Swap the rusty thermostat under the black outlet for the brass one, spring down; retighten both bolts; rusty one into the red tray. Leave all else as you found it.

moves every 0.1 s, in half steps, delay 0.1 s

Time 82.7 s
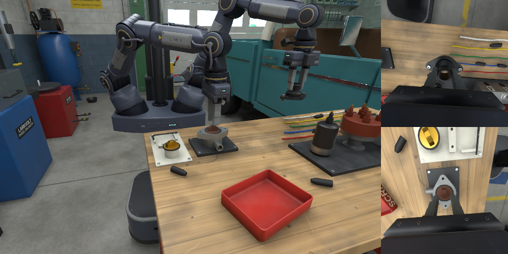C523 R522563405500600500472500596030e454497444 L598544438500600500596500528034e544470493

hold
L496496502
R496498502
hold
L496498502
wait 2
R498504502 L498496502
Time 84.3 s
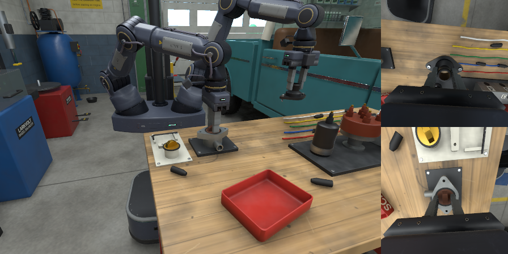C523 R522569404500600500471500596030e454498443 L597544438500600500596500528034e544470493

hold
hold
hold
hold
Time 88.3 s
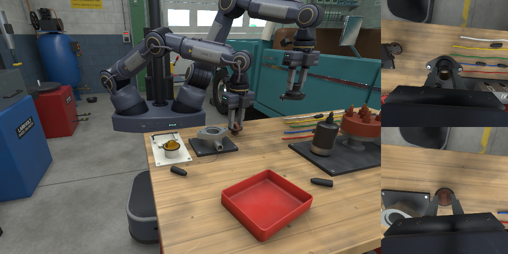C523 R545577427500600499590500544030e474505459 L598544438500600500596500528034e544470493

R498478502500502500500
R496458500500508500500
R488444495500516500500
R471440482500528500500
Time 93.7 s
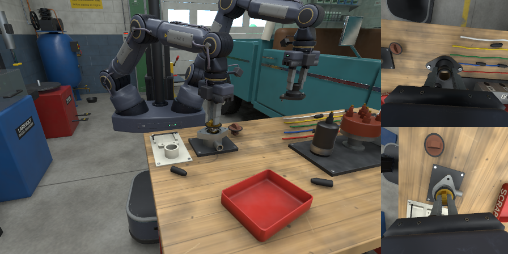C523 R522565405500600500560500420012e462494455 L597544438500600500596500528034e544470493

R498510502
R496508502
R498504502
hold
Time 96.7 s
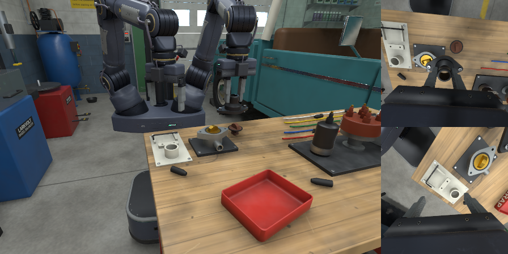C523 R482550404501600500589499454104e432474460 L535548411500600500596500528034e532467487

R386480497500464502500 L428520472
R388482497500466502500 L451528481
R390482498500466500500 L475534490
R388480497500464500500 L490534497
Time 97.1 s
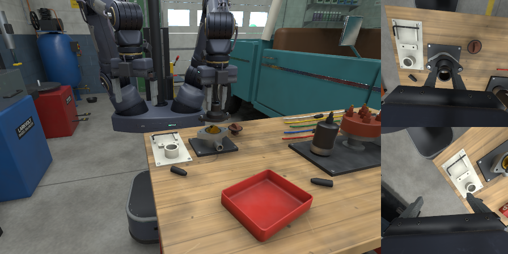C523 R458546403500600499597500478110e416469464 L522553405500600500596500528034e526469480

R390480500500464500500 L500526502
R390480498500464502500 L500514502
R390482498500466502500 L500506502
R390482498502466502500
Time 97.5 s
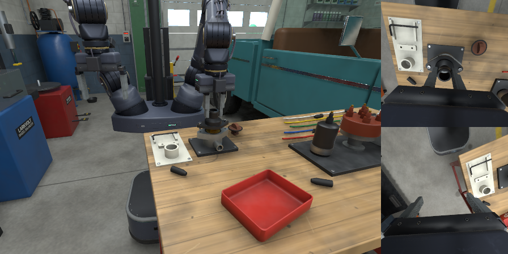C523 R436542402501600499600499503110e402467470 L521558405500600500596500528034e526469478

R400484498502468502500
R412484497500472500500
R438488500500480500500
R460492502500488500500
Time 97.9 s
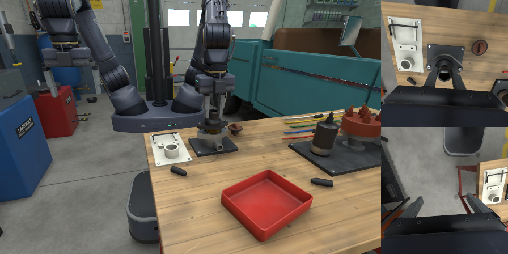C523 R416539402501600500597499524110e394467475 L521559405500600500596500528034e525470477

R482496501500494502500
hold
hold
hold
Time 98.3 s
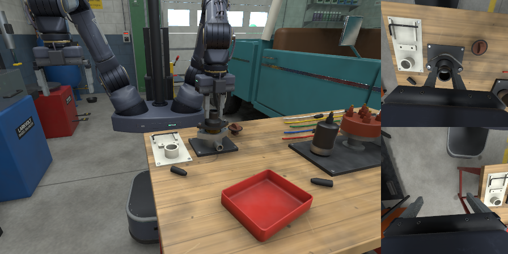C523 R413539402500600500596500528110e392467476 L521559405500600500596500528034e526470477

hold
hold
R502500502 L502498502
R504500502 L504498504
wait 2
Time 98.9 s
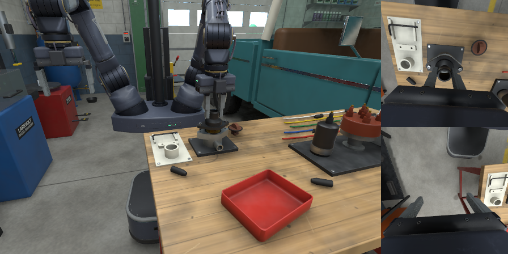C523 R413539402500600500596500528110e392467476 L521559405500600500596500528034e526470477

hold
L500500500
L500504500
L500510502
L500512502
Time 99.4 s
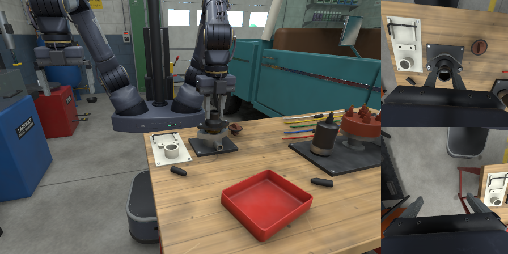C523 R413539402500600500596500528110e392467476 L521559405500600500596500528034e526470477

L500514502
L500514502
L498510502
L500506502
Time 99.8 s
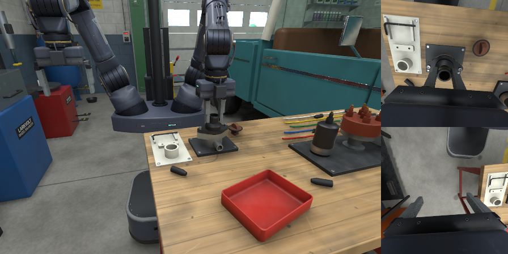C523 R413539402500600500596500528110e392467476 L521563405500600500596500528034e525470476

hold
hold
L500502502500500500514
R500498502
hold
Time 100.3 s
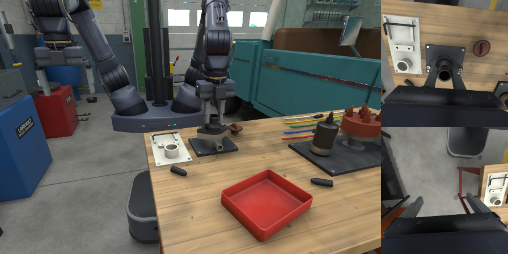C523 R413539402500600500596500528110e392467476 L521563405500600500596500528034e525470476

hold
hold
L500490502
L500482502
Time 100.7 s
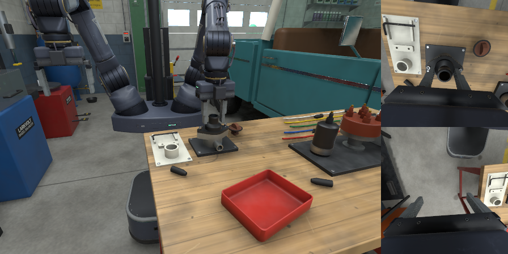C523 R413539402500600500596500528110e392467476 L521563405500600500596500528048e525470476

L502468502500494500500
L506458504500484500500
L518456507500464500500
L527462510500442500467
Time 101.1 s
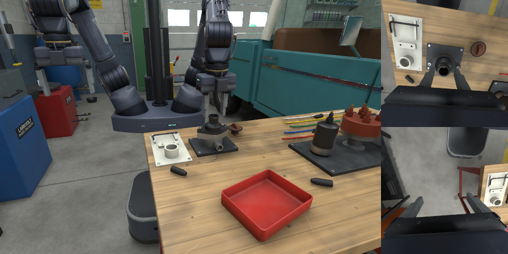C523 R413539402500600500596500528110e392467476 L522556405500600500594500535048e526469478

L537480512500420500500
L541494514500404500500
L535508512500394500500
L523518509500394500500e478498495
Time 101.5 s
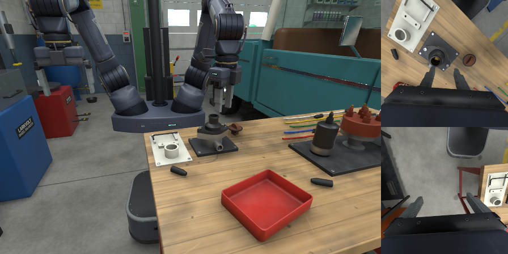C523 R413539402500600500596500528110e392467476 L530553408499600500558500582039e526468481

L512526507500394500500
L504528504500396498500
L500526502500404498500
L500524502500416500500
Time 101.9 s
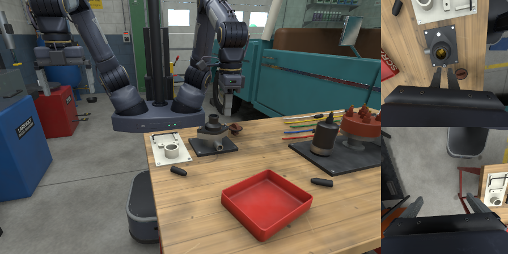C523 R413539402500600500596500528110e392467476 L532559408500600500487500599015e521468480

L500516502500440500500
L500510502500462500500
L500504502500482500500
L500500502498494500500
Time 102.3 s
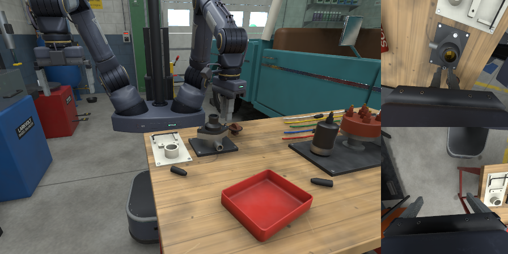C523 R413539402500600500596500528110e392467476 L532562408500600500451500587015e517469477

L500498502
hold
L500500502
L500510502
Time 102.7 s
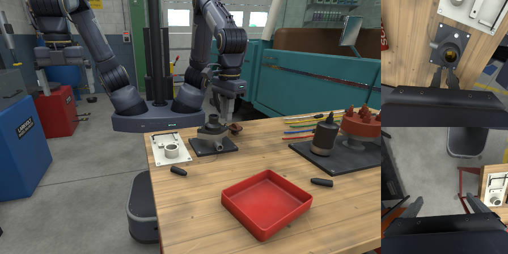C523 R413539402500600500596500528110e392467476 L532562408500600500450500587015e517468477

L500522502
L500528502
L502524500500492500500
L500514502500452500500
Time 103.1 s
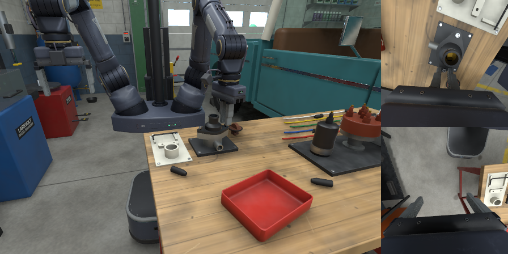C523 R413539402500600500596500528110e392467476 L532566408500600500450500587015e517469476

L500506502500416500485
L498500502500432500500
L500498502500470500500
L502498502
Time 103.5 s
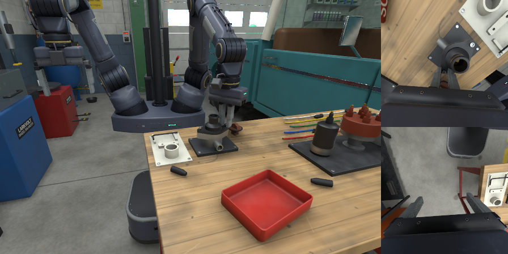C523 R413539402500600500596500528110e392467476 L532568408500600500419500558015e512470474

hold
hold
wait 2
L500498502500550500500
L500500502500600500500
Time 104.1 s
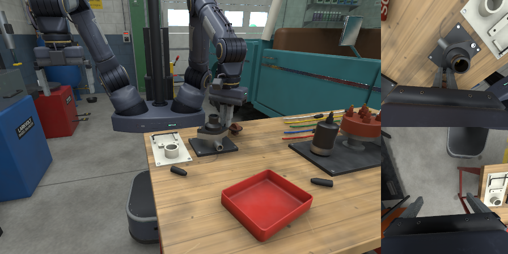C523 R413539402500600500596500528110e392467476 L532568408500600500418500558009e512470473

L500500502500624500500
L500500502500624500500
L500500502500626500500
L500500502500626502500
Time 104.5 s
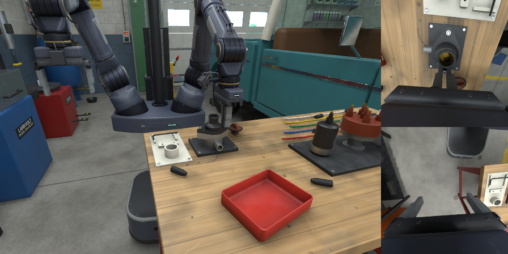C523 R413539402500600500596500528110e392467476 L532568408501600500482500598009e520470475

L500500502500626502500
L500500502500626500500
L500500502500628500500
L500500502500626500500
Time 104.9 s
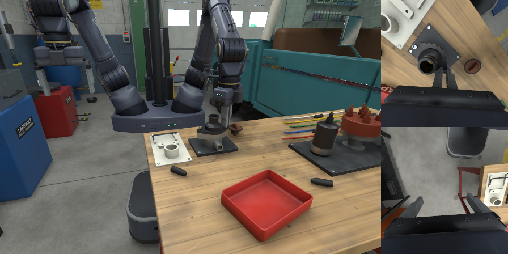C523 R413539402500600500596500528110e392467476 L532568408500600500566500575009e527470476

L500500502500626500500
L500500502500628500500
L500500502500626500500
L500500502500626500500
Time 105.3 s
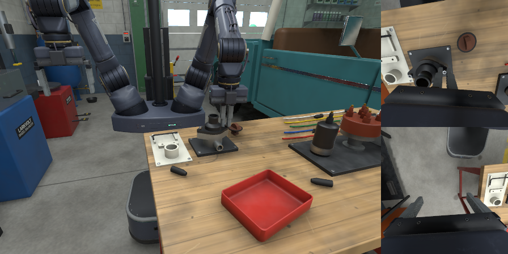C523 R413539402500600500596500528110e392467476 L532568408500600500600500495009e533471477

L500500502500624500500
L500500502500626500500
L500500502500628500500
L500500502500626500500
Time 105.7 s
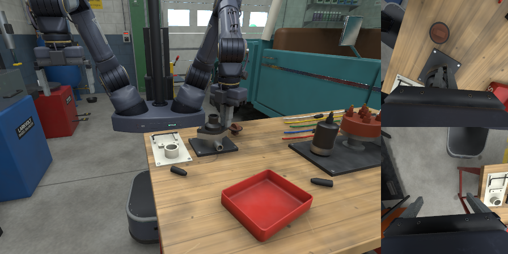C523 R413539402500600500596500528110e392467476 L532568408500600500558500419009e538473478

L500500502500626500500
L500500502500618500510
L500500502500576500506
L500500502500532500500
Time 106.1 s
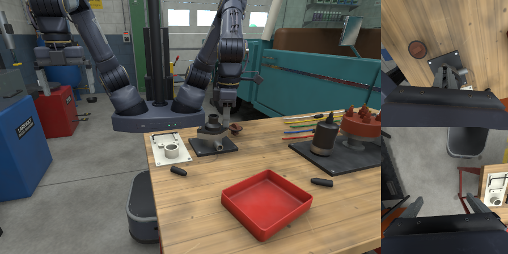C523 R413539402500600500596500528110e392467476 L532568408500600500475500403009e542474478

hold
L500498502500492500500
L500492502498450500500
L500486502498404500500e476490503
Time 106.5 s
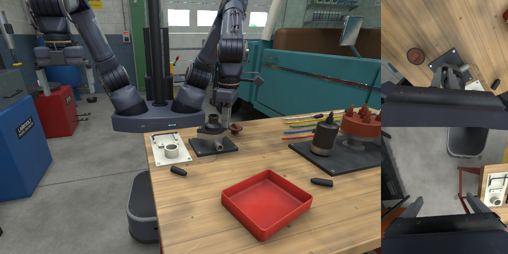C523 R413539402500600500596500528110e392467476 L532568408500600500463501407015e543475478

L500484502500378500500
L502486502500372500500
L506494502500374500500
L506498502500374500500
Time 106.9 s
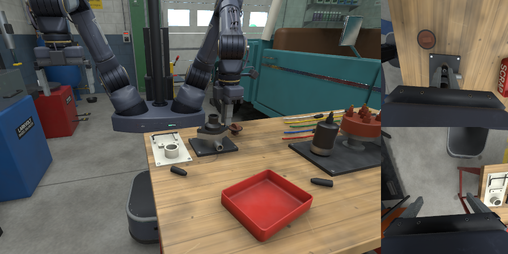C523 R413539402500600500596500528110e392467476 L532566408500600500538500408015e538472479

L504500502500374500500
L502498502500372500500
L500498502500374500500
L498498502500374500500
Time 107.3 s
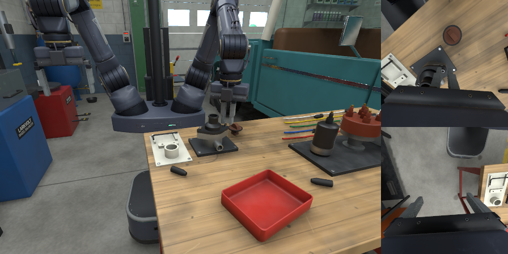C523 R413539402500600500596500528110e392467476 L533565408500600500596500473015e534471478

L500498502500372500500
L500498502500376500500
L500498502500374500500
L498500502500372500500
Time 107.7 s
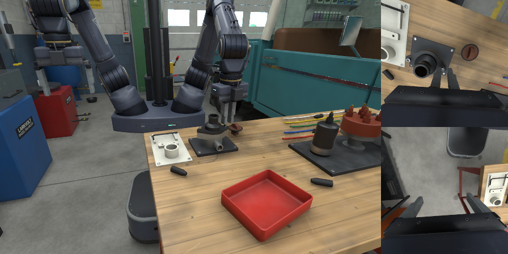C523 R413539402500600500596500528110e392467476 L533565409500600500582500557015e530470478

L498504502500374500500
L494506500500372500500
L494510500500374500500e457500485
L494510500500372500500
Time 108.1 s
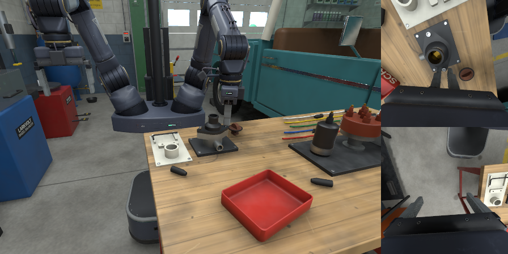C523 R413539402500600500596500528110e392467476 L533566408500600500506500600015e524470476

L498508502500372498500
L500502502500380498485
L500500502498422500500
L500498502498468500500
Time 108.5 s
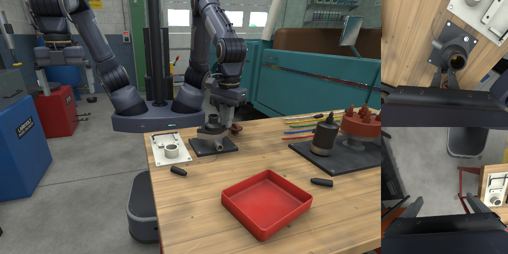C523 R413539402500600500596500528110e392467476 L532568408500600501427500569015e514470474

hold
L500498502500500500500
hold
L500498502500508500500
